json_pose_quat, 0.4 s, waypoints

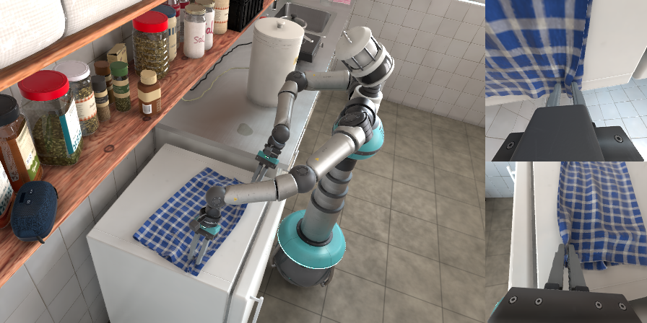R 307 317 897, 17 62 -76, 98 -20 5, 7. L 377 684 875, 8 44 -89, -99 15 -1, 21. Camera 116 1299 1926, 18 -72 -67, -93 -35 12
{"right": {"position": [0.307, 0.317, 0.897], "rotation": [0.199, -0.724, -0.598, -0.279], "gripper": 0.007}, "left": {"position": [0.377, 0.684, 0.875], "rotation": [0.178, -0.636, 0.737, 0.146], "gripper": 0.021}}

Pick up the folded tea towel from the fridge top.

{"right": {"rotation": [0.200, -0.724, -0.598, -0.279], "gripper": 0.008}, "left": {"position": [0.367, 0.685, 0.871], "rotation": [0.174, -0.637, 0.736, 0.147], "gripper": 0.053}}
